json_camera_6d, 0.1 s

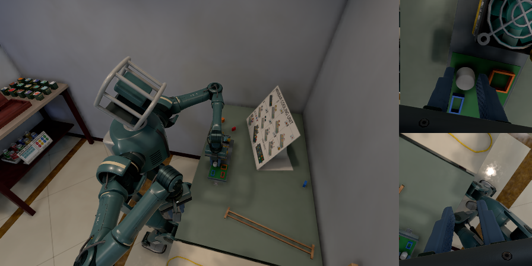R -83 283 772, 2 72 69, -89 33 -32, 31. L 89 170 1200, 3 72 69, 97 16 -20, 31. Base. Camera 1011, -2 -72 -69
{"right": {"position": [-0.083, 0.283, 0.772], "rotation": [0.454, 0.610, -0.650, -0.891, 0.326, -0.317], "gripper": 0.031}, "left": {"position": [0.089, 0.170, 1.200], "rotation": [0.252, -0.676, 0.693, 0.967, 0.155, -0.200], "gripper": 0.031}, "base": [0.000, 0.000, 0.000]}

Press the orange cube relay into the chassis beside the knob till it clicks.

{"right": {"position": [-0.083, 0.284, 0.772], "rotation": [0.454, 0.610, -0.650, -0.891, 0.326, -0.316], "gripper": 0.031}, "left": {"position": [0.089, 0.150, 1.186], "rotation": [0.256, -0.675, 0.692, 0.966, 0.158, -0.204], "gripper": 0.041}, "base": [0.000, 0.000, 0.000]}
